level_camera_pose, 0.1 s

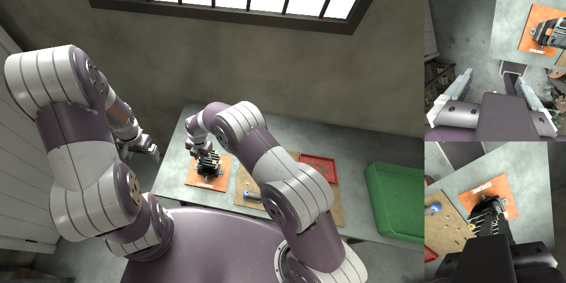R -51 740 405, 0 100 0, -91 0 42, 17. L -250 633 348, 0 100 -1, 98 0 -20, 94. Base. Camera 1717, 0 84 55, 100 0 0
R487685351500600500409500542017 L438658337500600499598500480094 B500500500

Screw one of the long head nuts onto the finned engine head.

R487685351500600500403500523017
